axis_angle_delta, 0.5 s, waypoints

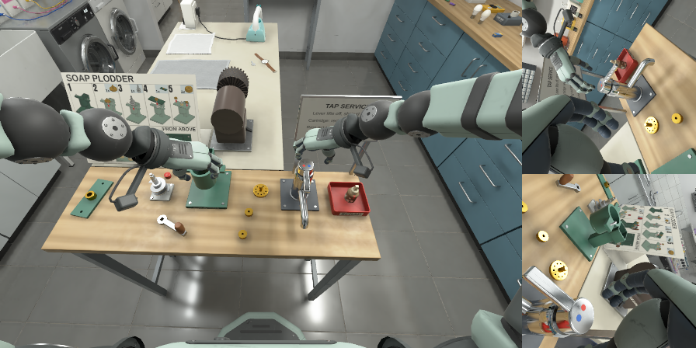R 515 -134 199, 24 -8 -97, 32 95 0, 57, tips 13 4 104, 20 74 105, 5 75 105, -9 34 56. L 415 130 259, 28 7 -96, -24 97 0, 40, tips 13 -13 105, 20 -65 105, 5 -66 105, -8 -33 55. Base. Head 0 53. Camera 129 1 646, 60 0 -80, 0 -100 0

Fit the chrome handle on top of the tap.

right position: -6.9 -6.6 3.6; rotation: 0.09 -0.84 0.54 1.9; gripper: 5.7; thumb: 0.0 0.0 0.0; index: 0.0 0.0 0.0; middle: 0.0 0.0 0.0; ring: 0.0 0.0 0.0
left position: 0.0 -0.2 0.0; rotation: 0.99 0.09 0.08 0.1; gripper: 4.1; thumb: 0.0 0.1 0.0; middle: 0.0 0.0 0.0; ring: 0.0 0.0 0.0
base: 0.0 0.0 0.0
